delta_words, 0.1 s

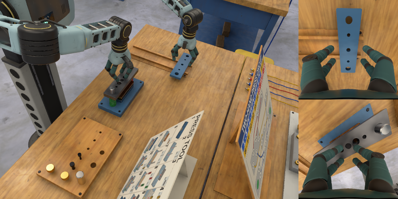R -74 689 747, -1 100 1, -83 -1 -55, 23, tips 19 -19 131, 19 20 131, -19 19 131, -19 -19 131. L 222 740 939, 0 100 0, 91 0 -42, 66, tips 19 41 131, 19 -41 131, -19 -41 131, -19 41 131. Camera 803, 5 74 67, 100 -7 0

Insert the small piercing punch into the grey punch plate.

R up 5 close 1t500500500i500500500m500500500r500500500 L right 0 open 1i500499500m500499500r500500500
